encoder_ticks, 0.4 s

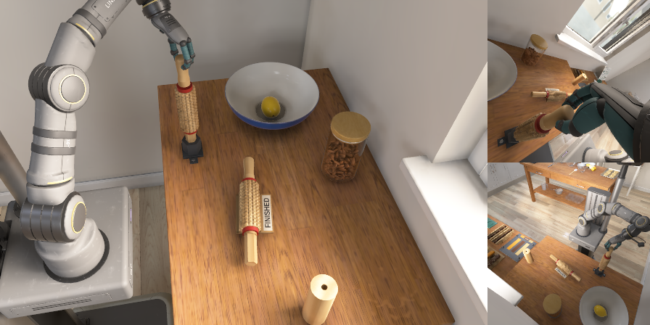R joints -75 33 -32 46 -21 113 97, 360 310 320, 0 0 -100, 53 -85 0, 22, tips 12 22 104, 20 56 105, 5 56 106. Torso joints 573. Base. Camera 352 -532 924, 12 64 -76, 98 -18 1
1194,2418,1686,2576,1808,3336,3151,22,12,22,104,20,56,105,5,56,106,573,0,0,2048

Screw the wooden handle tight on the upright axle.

1097,2129,1724,2948,1701,2956,2825,26,11,19,104,20,58,105,5,59,106,574,0,0,2048
